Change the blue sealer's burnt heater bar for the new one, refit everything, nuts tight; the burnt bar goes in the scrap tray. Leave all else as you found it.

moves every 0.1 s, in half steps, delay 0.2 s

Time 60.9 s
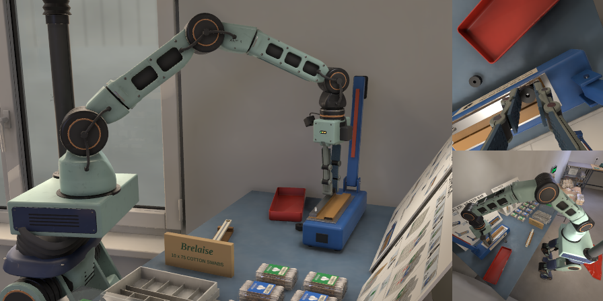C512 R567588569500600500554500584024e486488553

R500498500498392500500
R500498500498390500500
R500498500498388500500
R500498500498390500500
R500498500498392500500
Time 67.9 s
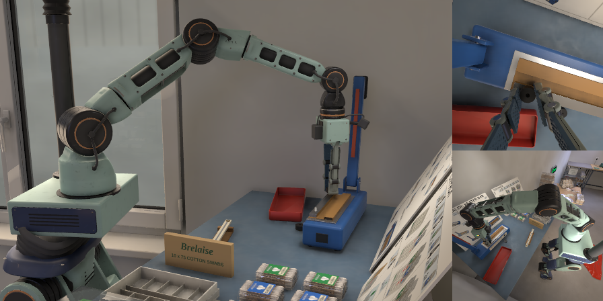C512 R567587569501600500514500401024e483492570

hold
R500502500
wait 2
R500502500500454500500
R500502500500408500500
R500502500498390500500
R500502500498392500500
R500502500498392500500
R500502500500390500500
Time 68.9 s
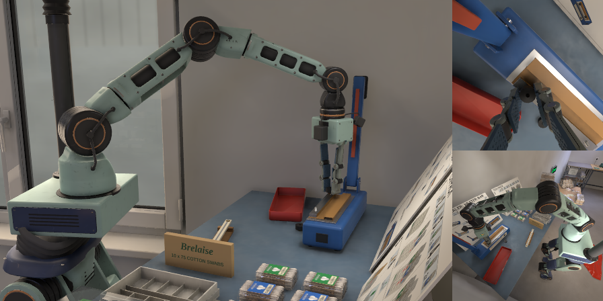C512 R567588569501600500564500423024e483490566

R500502500500390500500
R500502500500390500500
R500502500500390500500
R500502500500390500500
R500502500500392500500
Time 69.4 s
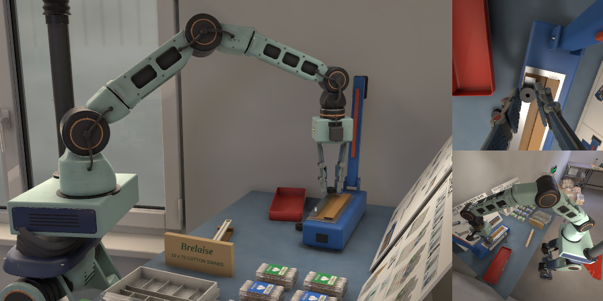C512 R567588569500600500599500516024e484488559

R500502500500390500500
R500502500498392500500
R500502500498392500500
R500502500500390500500
R500502500500390500500
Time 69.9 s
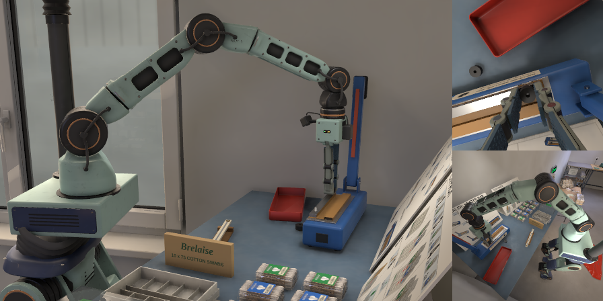C512 R567588569500600500536500593024e486488552

R500502500498390500500
R500502500498392500500
R500502500498392500500
R500502500498392500500
R500502500498390500500
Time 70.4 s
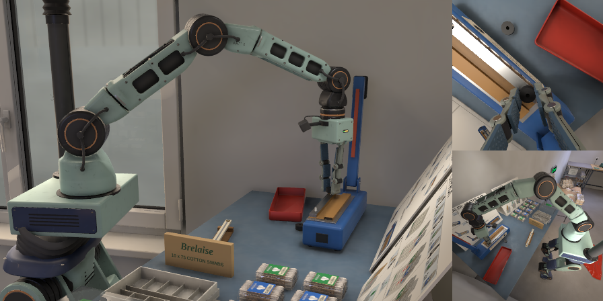C512 R567588569500600500437500578024e487488546

R500502500498390500500
R500502500498390500500
R500502500500390500500
R500502500500390500500
R500502500498392500500
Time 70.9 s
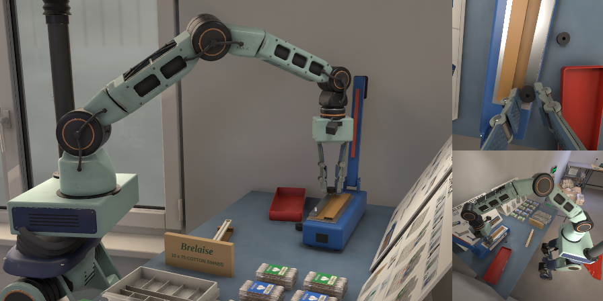C512 R567587569499600499401499486024e489490540

R500502500498392500500
R500502500500392500500
R500502500500390500500
R500502500498394500500
R500502500498412502500
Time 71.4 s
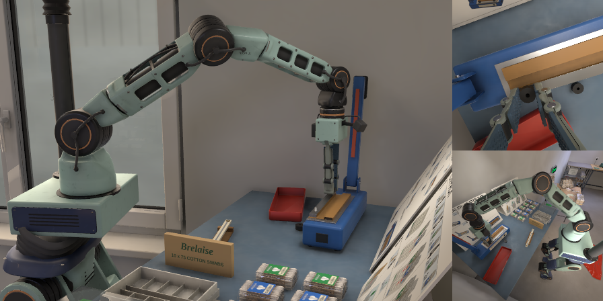C512 R567587569500600500463500407024e491492533

R500502500498434500500
R500502500498462500500
hold
hold
R500502500500502500510
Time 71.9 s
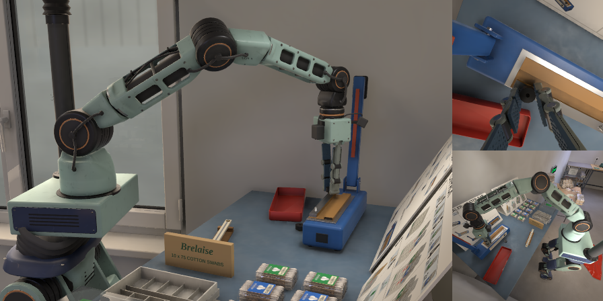C512 R567587569501600500533500406024e492494529

R500502500500502500509
hold
R500498500498500500500
R500498500498508500500
R500500500500546500500
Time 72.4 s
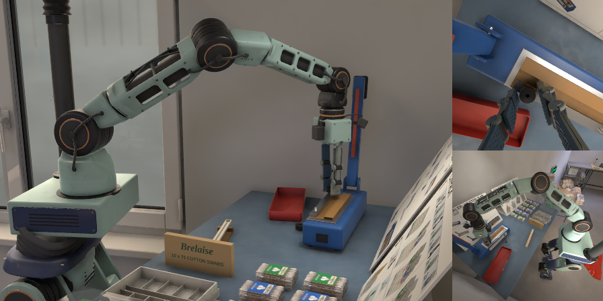C512 R567588569500600500533500406033e492494529

R500500500502586500500
R500500500502606500500
R500500500500610500500
R500500500500610500500
R500500500502608500500
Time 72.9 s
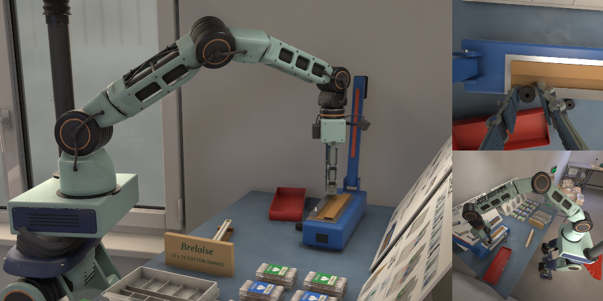C512 R567588569500600500479500402033e491492532

R500500500502610500500
R500500500500610500500
R500498502500608500500
R500500500500610500500
R500500500500610500500
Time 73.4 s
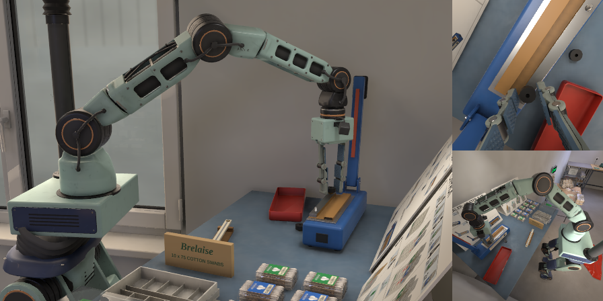C512 R567588569500600500405500468033e489490539

R500500500502610500500
R500500500502610500500
R500500498500610500500
R500500500500606500500
R500500502502608500500
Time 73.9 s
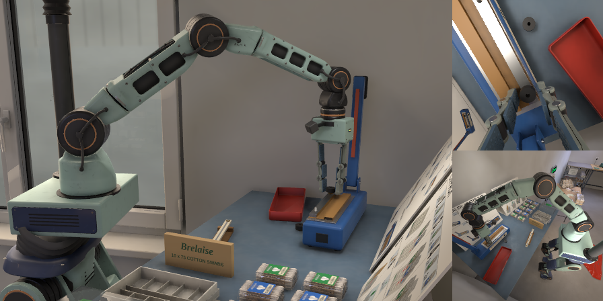C512 R567588569500600500426499567033e488488545

R500500500502608500500
R500500500500608500500
R500500500500610500500
R500502500500610500500
R500502500502608500500
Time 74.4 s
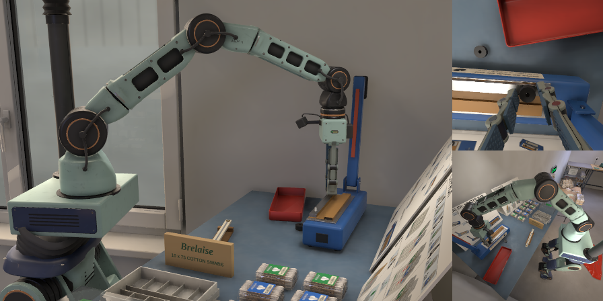C512 R567587569500600500519500598033e486488552

R500500500502610500500
R500498500500610500500
R500500500500608500500
R500502500502608500500
R500500500502610500500
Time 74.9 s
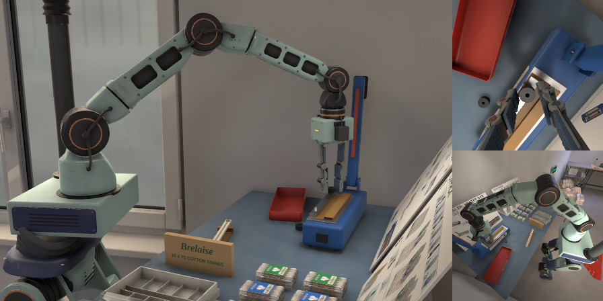C512 R567587569500600500595500532033e485488559

R500500500500610500500
R500500502500608500500
R500500500500610500500
R500500498500606500500
R500500500500584500500
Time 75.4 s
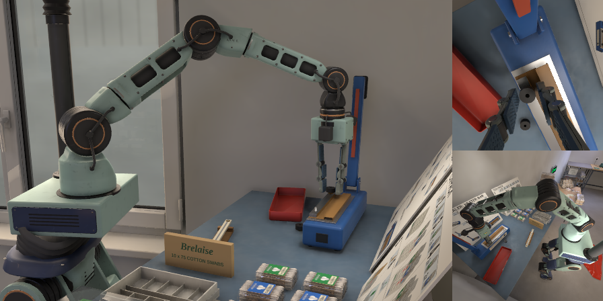C512 R567588569501600500576500435033e483490565

R500500500500560500480
R500502500500536500500
R500502500500516500500
hold
hold
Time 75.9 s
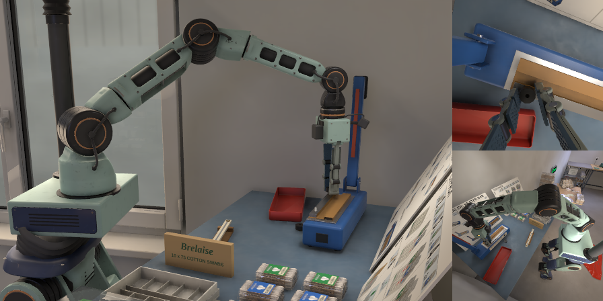C512 R568587569501600500516500401025e483492570

R500500500500454500500
R500500500500408500500
R500500500500390500500
R500500500498392500500
R500500500498392500500
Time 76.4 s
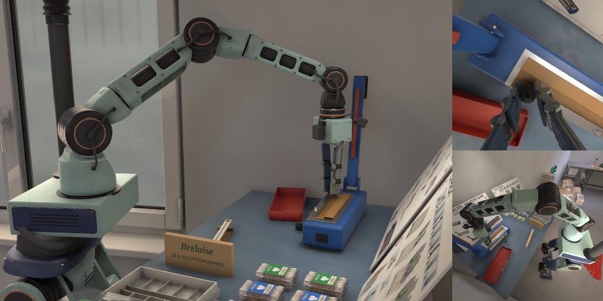C512 R568587569501600500547500412024e483491568

R500500500498390500500
R500500500500390500500
R500500500500390500500
R500500500500390500500
R502500500500390500500
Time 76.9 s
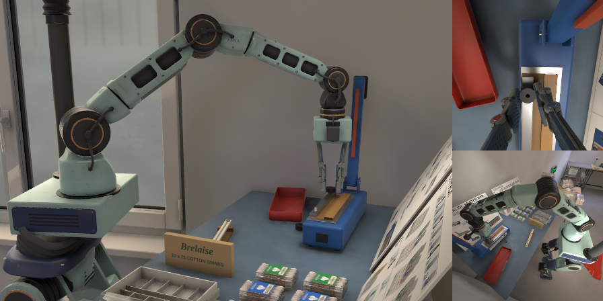C512 R567587569500600500600500495024e484489561

R502500500500392500500
R502500500500392498500
R502498500500392498500
R502498500498392500500
R502498500498392500500
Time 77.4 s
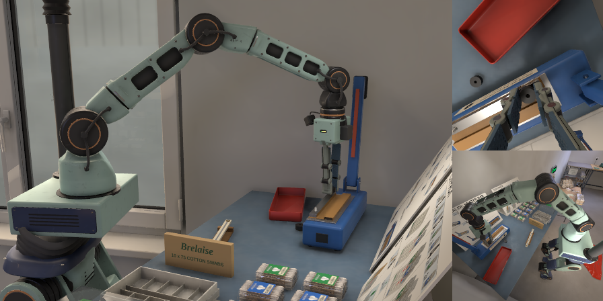C512 R567587569500600501554500584024e486488554

R502498500500392500500
R502498500500390500500
R502498502498390498500
R502498502498390498500
R502498502498390500500
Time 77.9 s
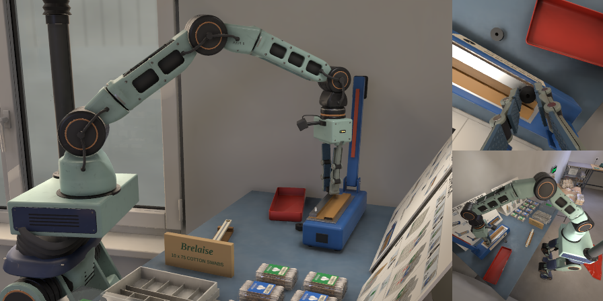C512 R567587569499600501455499590024e487488547

R502498502500390500500
R502498502500392500500
R500498502500390498500
R500498502500390500500
R500498502500392500500
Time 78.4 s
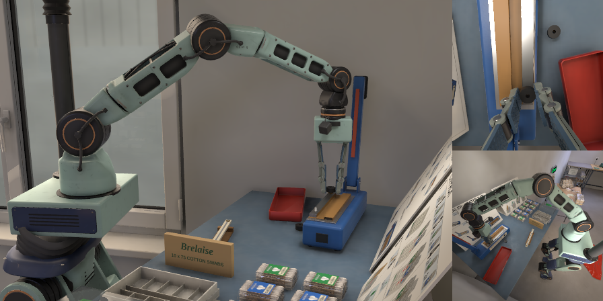C512 R567587569499600500400499507024e489490541

R500498502500392500500
R500498502500390500500
R500496502500392500500
R500494502498390500500
R500494500498394500500
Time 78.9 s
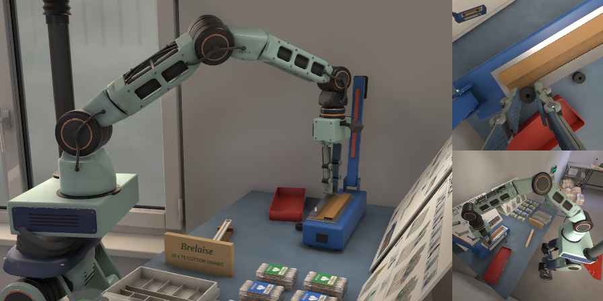C512 R567587569500600500444500417024e491491535

R498498500500412500500
R498500498500434500500
R500500498500464500500
R500500500500488500500
hold
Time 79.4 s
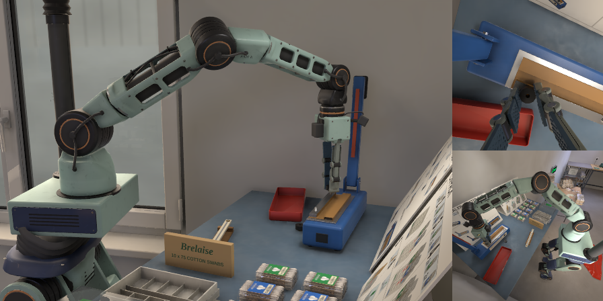C512 R567586570501600500529500404024e492493530

hold
R500486500500502500500
R496474501500508500500
R488472502500524500500
R480482501500544500500
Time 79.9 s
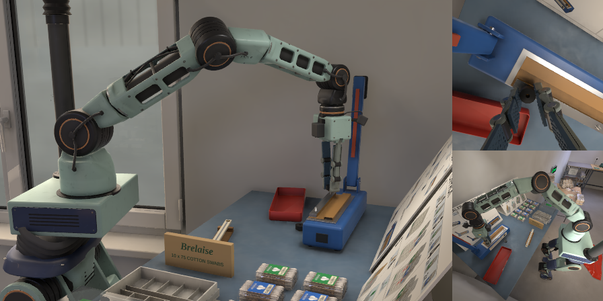C512 R567585569501600500533500406024e491493529

R470490500500566502500
R460496499502584502500
R454500500500596500500
R452500500500604500500
R452500502500606500500
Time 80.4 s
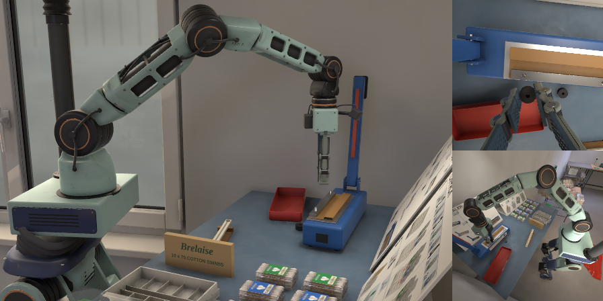C512 R561581570500600500485500401024e486485530

R452500502502606502500
R452500500502606502500
R452500500500604500500
R452500502500604500500
R452498502500604502500
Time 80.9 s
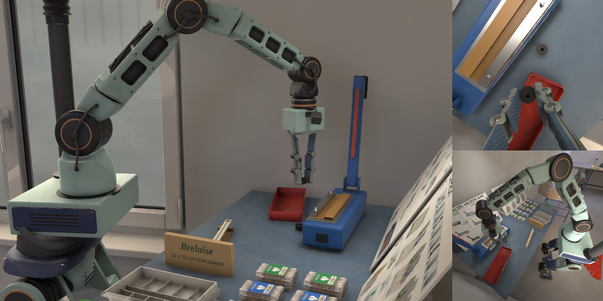C512 R547581570500600500408500460024e475474536

R452500500502608502500
R452500500502606500500
R452500500500604500500
R450500501500608502500
R452502502502608502500
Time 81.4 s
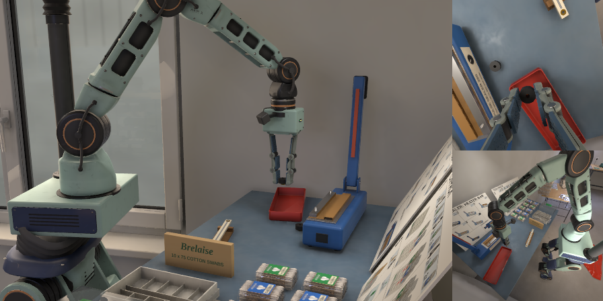C512 R534581570500600500417500556024e463465541

R452504500502604502500
R454512500500600502500
R458524502500596500500
R468548502500574500500
R480568501500548500500
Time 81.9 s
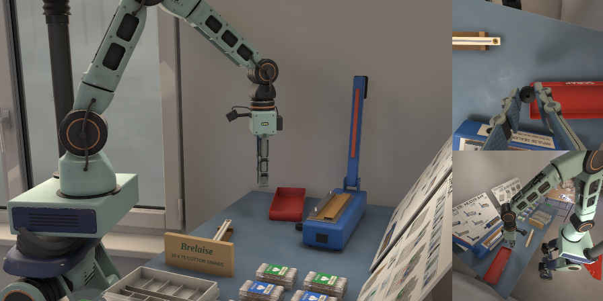C512 R520582570500600501503499600024e453460546

R492578499500522502500
R496576501
R500560500
R500542500
R500526500
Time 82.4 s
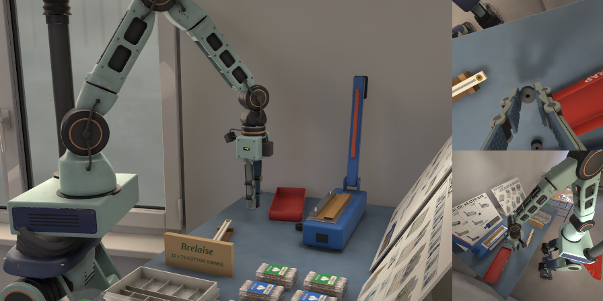C512 R515600570499600500542500591024e460464551

R500518500
R500510500
R500504500
hold
hold
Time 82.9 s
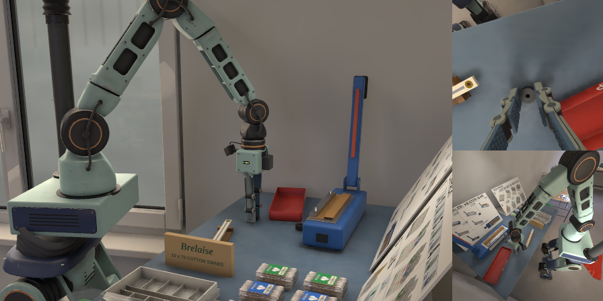C512 R515607570499600500542500591024e464467552

R500502500
R500498500500502498510
R500498500500502498509
R500498500500500500500
hold
R500496500
R500476500
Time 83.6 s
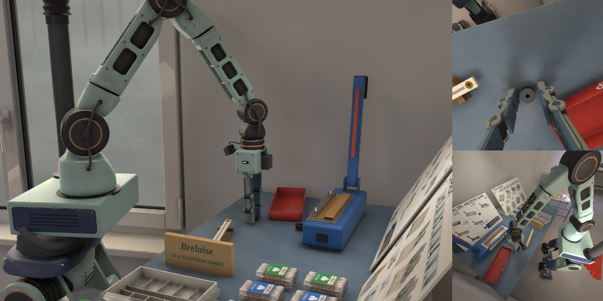C512 R515607570500600500543500590033e463467552

R500454500
R500434500
R502420500502502500503
R513416492506514497500
R526424482514530496500
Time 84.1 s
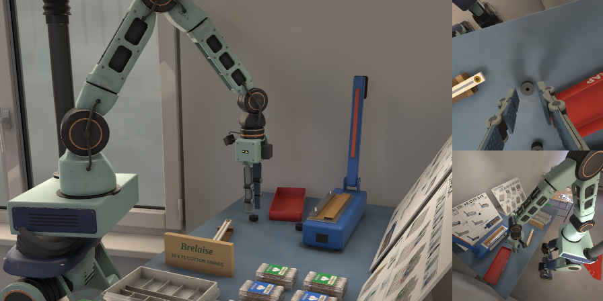C512 R515598570500600500543500591033e458463550

R548450469529554494500
R569476458542574494500
R582494451551586501500
R588500448557590506500
R588500446560588512500
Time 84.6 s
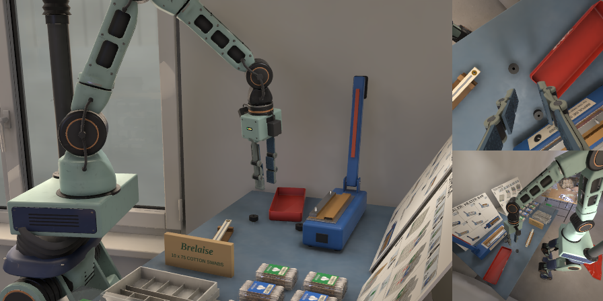C512 R525581564508598519573481566036e450459541

R586498448563584518500
R579498453561572522500
R567500459556558523500
R551500471541542519500
R532500482526526513500
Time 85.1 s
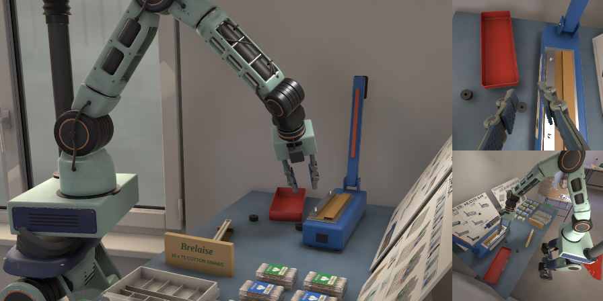C512 R549580551525579556597483481036e465467525

R515500492515514506500
hold
hold
hold
R503512510498500500488
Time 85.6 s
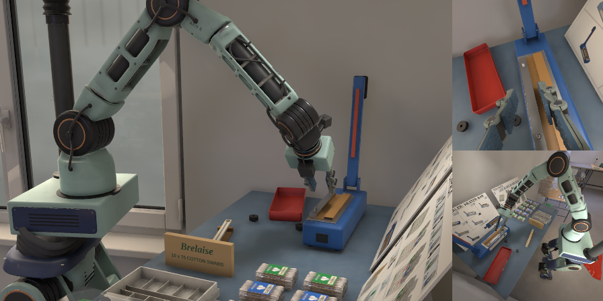C512 R557580546531568567590501457036e472474518

R509522519
R511526523
R509524521
R504522514
R501518504
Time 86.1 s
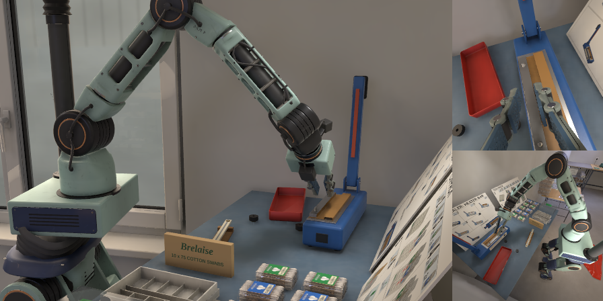C512 R558584549531568566590500457024e474475519

R500518500
R502516500
R502510500
hold
hold
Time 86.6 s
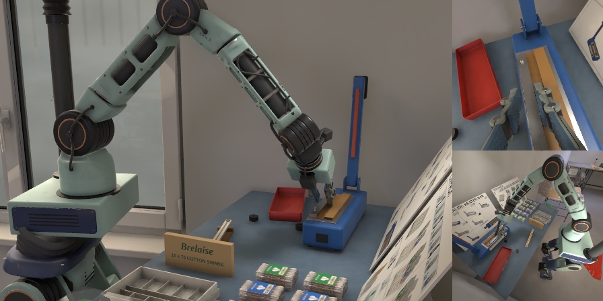C512 R559589551531568566590500457024e477478519

hold
R500500500500498500484
hold
hold
hold
hold
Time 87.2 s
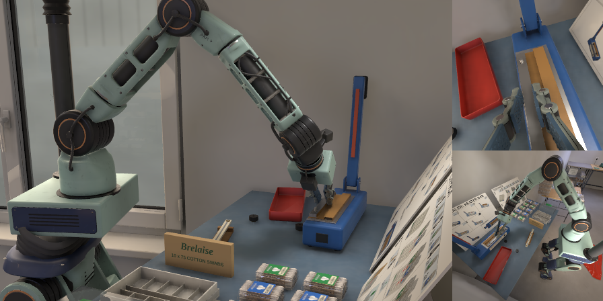C512 R559590551531568566591500458018e477478519

hold
R500494500
R498482500
R498470500
R500466500
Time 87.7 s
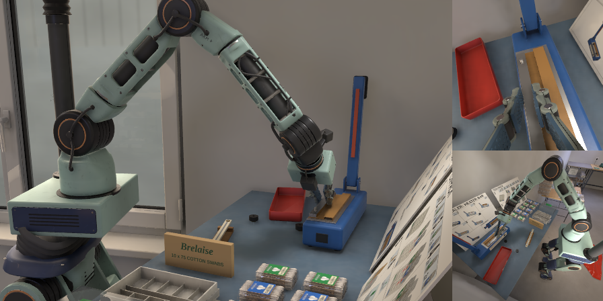C512 R559590551531568566591500458017e477478519

R497468496
R493470491
R479478477
R464490456
R450498440
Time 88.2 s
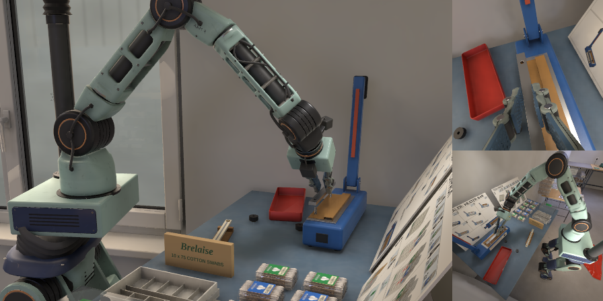C512 R558582550531568566591500458017e473474520

R440500427
R433500422500500500500
R431500420
R433506424
R440520429
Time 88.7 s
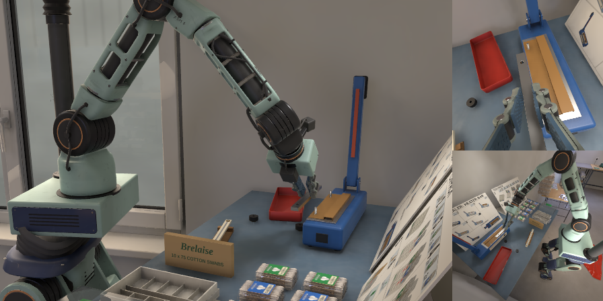C512 R544580533532568566590499457017e466470514

R456542445
R473566467
R488578487
R498580498
R500566500
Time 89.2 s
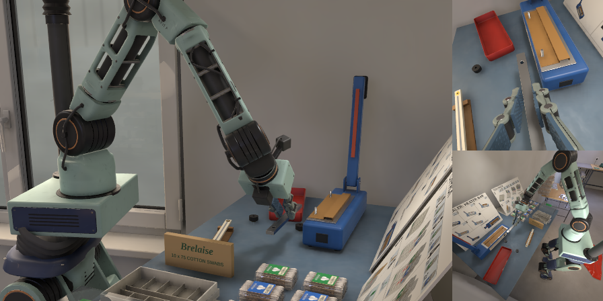C512 R530589517531568566591500458017e465473505

R500548498
R500532498
R500522500
R500514502
R500506500
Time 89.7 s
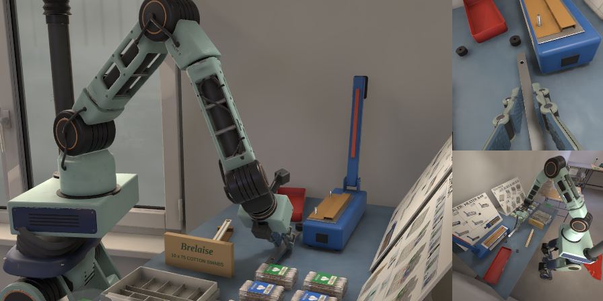C512 R530605517531568566591500458017e472482499

hold
hold
R500502500
R500500500500500500510
R500498500500500500509
hold
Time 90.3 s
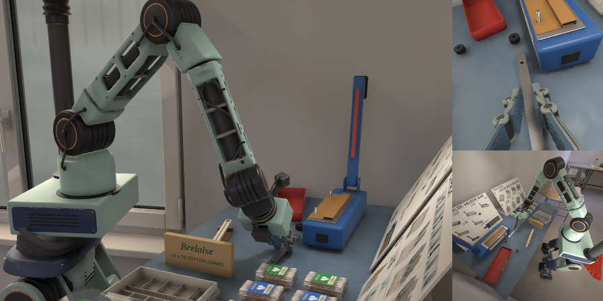C512 R530606517531568566591500458017e473483498

hold
hold
hold
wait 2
R500498500
R500478500
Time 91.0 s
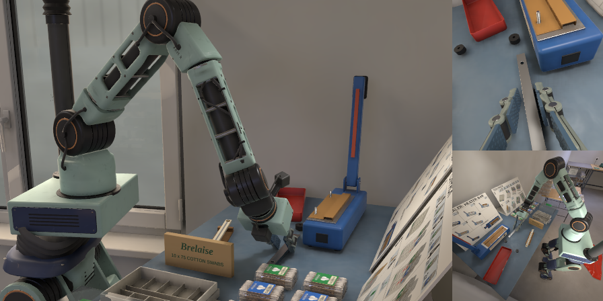C512 R530606517531568566591500458026e473483498

R500454500
R498432500
R500418502500500500514
R511416511
R527424521
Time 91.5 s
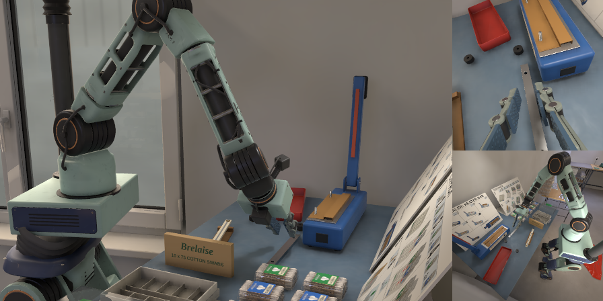C512 R530595517532568566590500457026e468477502

R554450539
R578478554
R587496563
R587500561
R583500560
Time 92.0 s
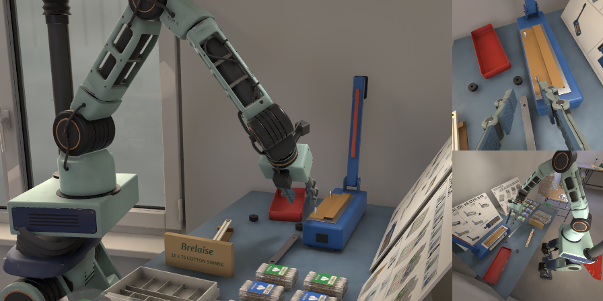C512 R544581527531568566591500458040e465471510

R578500556
R562500544
R542502531502502498500
R522502513
R506500503
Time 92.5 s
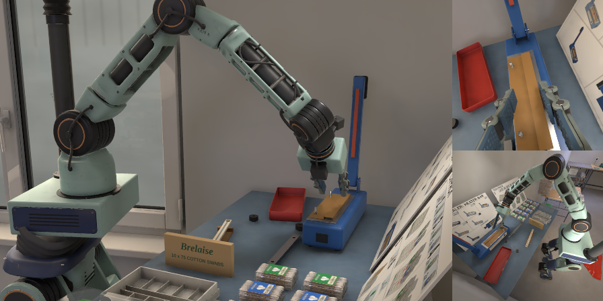C512 R563581541530568567591500458040e476477516

hold
hold
R506514511500500500490
R511528523
R513532522498500500500
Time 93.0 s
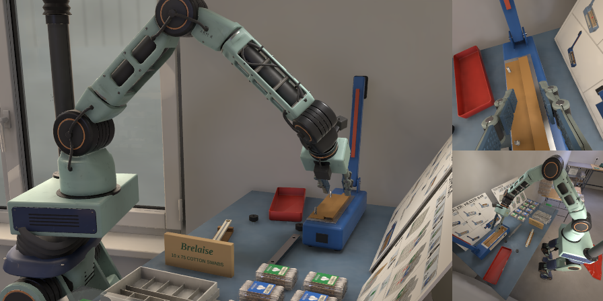C512 R565581543532567567590500457040e477479516

R508526513498500500500
R503522506
R502520502
R500512500
hold
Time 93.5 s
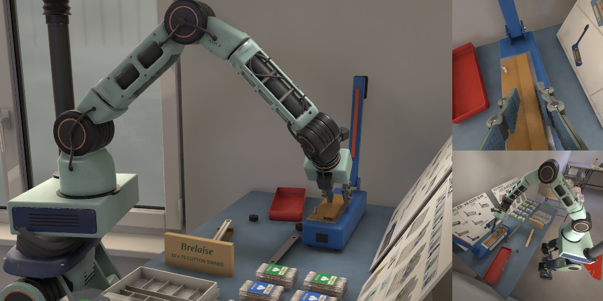C512 R567589547531568566591500458030e481482517

hold
hold
R500500500500500500480
hold
hold
hold
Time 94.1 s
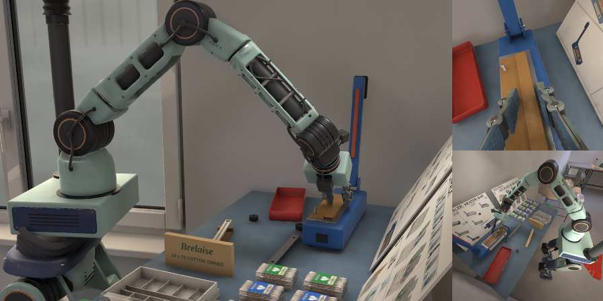C512 R567590547531568566591500458028e481483517

hold
hold
R500498500
R500488500
R500476500
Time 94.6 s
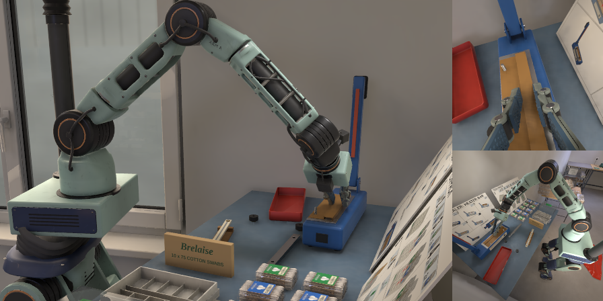C512 R567590547531568566591500458021e481483517

R500468500
R500468500
R494472497
R481476494
R456486490
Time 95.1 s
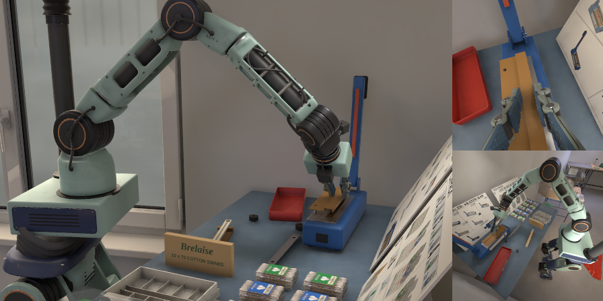C512 R567583547531568566591500457021e479480518

R433494485
R414498479
R404500474
R400502473
R402504473
